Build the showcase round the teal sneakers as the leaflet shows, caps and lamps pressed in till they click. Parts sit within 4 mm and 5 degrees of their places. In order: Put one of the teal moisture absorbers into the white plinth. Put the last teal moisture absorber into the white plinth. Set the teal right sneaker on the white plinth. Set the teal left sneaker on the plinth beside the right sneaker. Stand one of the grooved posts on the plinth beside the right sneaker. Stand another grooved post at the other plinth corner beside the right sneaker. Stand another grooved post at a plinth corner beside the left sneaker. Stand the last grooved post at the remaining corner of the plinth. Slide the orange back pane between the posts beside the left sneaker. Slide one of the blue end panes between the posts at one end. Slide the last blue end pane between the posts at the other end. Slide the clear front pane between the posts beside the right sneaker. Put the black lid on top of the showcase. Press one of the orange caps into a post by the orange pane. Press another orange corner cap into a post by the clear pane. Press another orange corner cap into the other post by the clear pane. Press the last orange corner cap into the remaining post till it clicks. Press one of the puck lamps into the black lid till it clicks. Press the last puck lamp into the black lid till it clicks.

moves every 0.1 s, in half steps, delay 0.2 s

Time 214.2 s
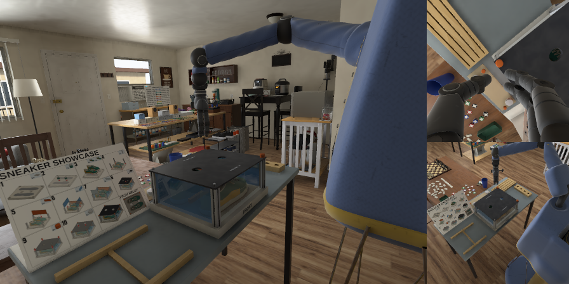C513 R478558537501600495515494401025t500475676i515523678m485523678e582439538

R451588532504518503500
R462596525504514503500
R471602518504510503500e456574496
R480606511504508503500e460570495
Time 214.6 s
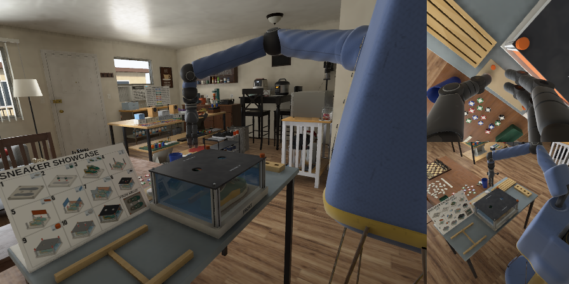C513 R466576545501600495501495400025t500475676i515523678m485523678e569453536

R487600504
R494586501502502502500
R500566498
R503550496
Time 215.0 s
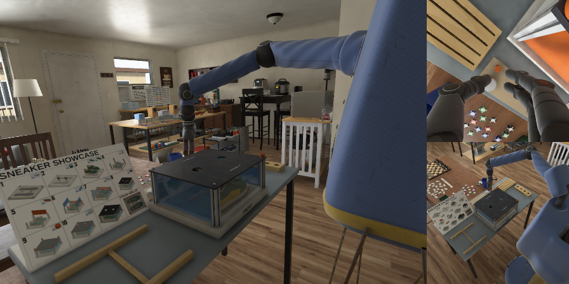C513 R463597547501600496497496400025t500475676i515523678m485523678e563466535

R503534496
R501516496
hold
hold
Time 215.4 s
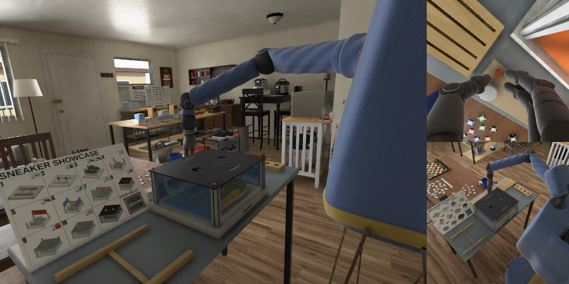C513 R463605547500600496497496400025t500475676i515523678m485523678e562471536

hold
R500498498
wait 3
R503514496
R502530498
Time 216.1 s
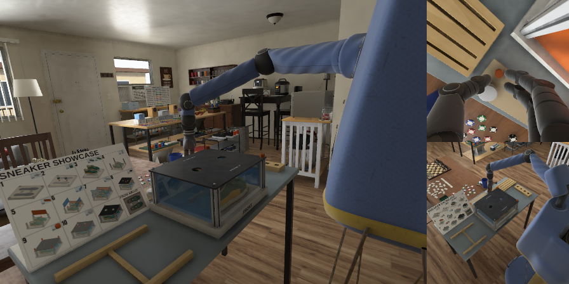C513 R463605547500600496497496400025t500475676i515523678m485523678e562471536

R502538498
R500532498
R501518496
hold
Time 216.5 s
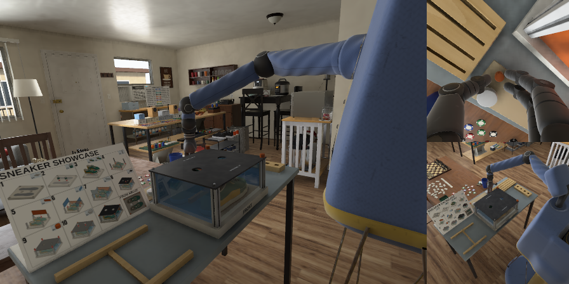C513 R463612547500600496497496400025t500475676i515523678m485523678e561476535

Rt500500501
hold
Rt500503501i500496500m500496500
Rt500505500i500495500m500495500
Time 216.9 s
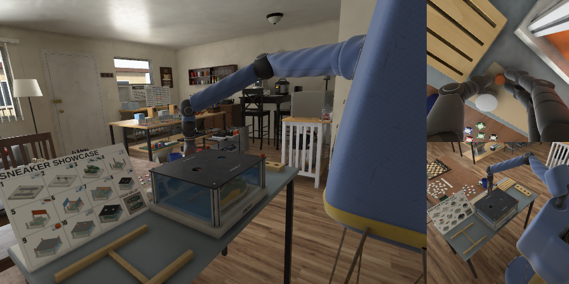C513 R463613547500600497497497400025t500476676i515523678m485523678e561476535

Rt500505500i500495500
Rt500506500i500495500m500495500
Rt500506500i500495500m500495500
Rt500506499i500495500m500495500
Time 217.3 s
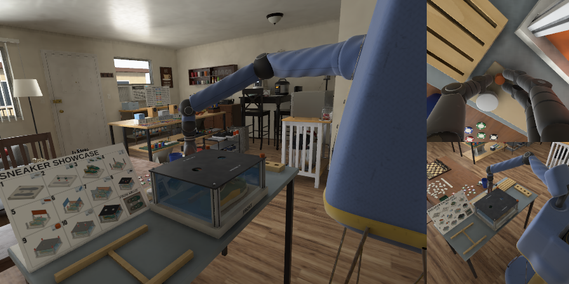C513 R463613547500600497497497400017t500479677i515518678m485518678e561476535

Rt500507499i500495500m500495500
Rt500502499i500498500m500499500
Rt500512495i500493497m500493497
Rt500522490i500485493m500485493
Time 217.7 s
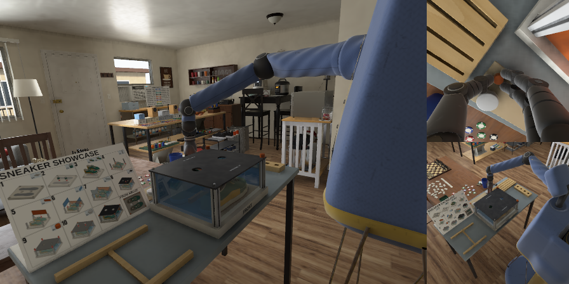C513 R463613547500600497497497400012t500481678i515514679m485515679e561476535

R501496494t500529485i500479490m500479490
R501474494i500481491e496490497
R503448496t500526487m500478490e500470498
R503420496
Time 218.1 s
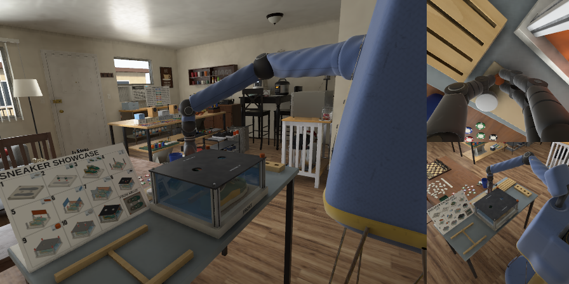C513 R463612547500600496497496400006t500484676i515511677m485515678e561475535

R503402496
R501390494
R504392488
R504392474498498498500e511442493
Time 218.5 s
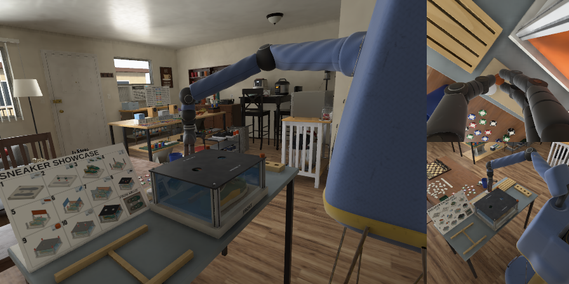C513 R464593546499600497497497400006t500484676i515511677m485514678e565463536

R507396461498496498500e509440491
R514408441500496498500e513448494
R518424426500496498500e517456496
R522440412498496498500e516468498
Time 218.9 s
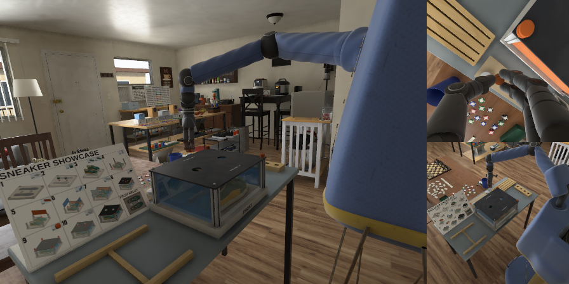C513 R465572539499600497499497400006t500484676i515511677m485514678e570450536

R523448404496496499500e512472498
R524458396
R525464394498496498500
R525472392498496498500
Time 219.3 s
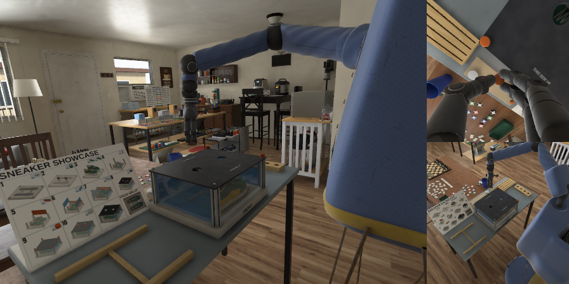C513 R470561520499600496502496400006t500484676i515511677m485514678e575442536

R525474392e497486494
R525478392496498497500e495488493
R525480390496496497500e488474484
R525484390498496500500e485458476
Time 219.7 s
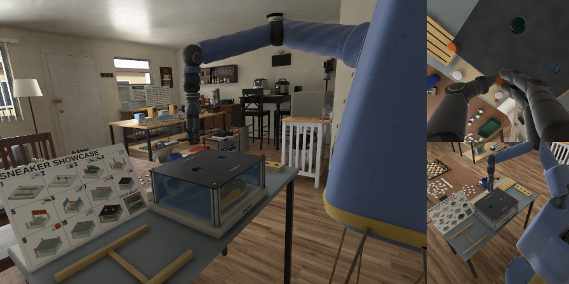C513 R475555498500600496504496400006t500484676i515511677m485514678e575438534

R525484390498496500500e483466477
R527486391t500525488m500477489e480486483
R527488391e476494485
R525490392498498498500
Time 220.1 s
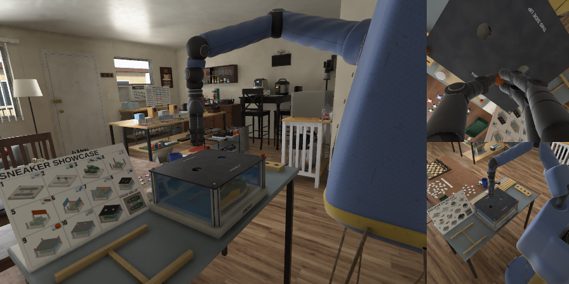C513 R481552475500600496506496400006t500484676i515511677m485514678e571431529

R525490390498496498500
R525492388496496499500
R525492388496496499500e463498475
R527494391e458494470
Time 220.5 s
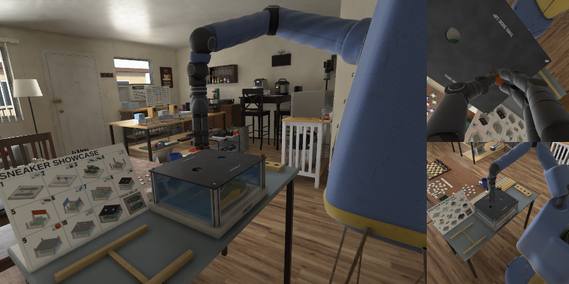C513 R486550453500600495508495400006t500484676i515511677m485514678e564429525

R527496391498496500500e454498467
R527500391498496500500e450502465
R524506398498494498500e448506465
R517518418498494498500e451516471
